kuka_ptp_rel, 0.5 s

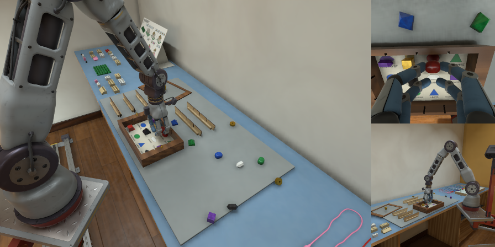R joints 30 27 125 0 28 107, 685 -217 821, 0 0 -100, -73 -69 0, 23, tips 18 -20 146, 18 20 147, -18 13 144, -18 -13 145. Torso joints 345. Base. Camera 53 -458 1402, 76 15 -63, 19 -98 0

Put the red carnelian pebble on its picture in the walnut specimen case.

PTP_REL {A1 0.09, A2 2.63, A3 0.13, A4 0.02, A5 -2.74, A6 0.40}
GRIP(8.3)
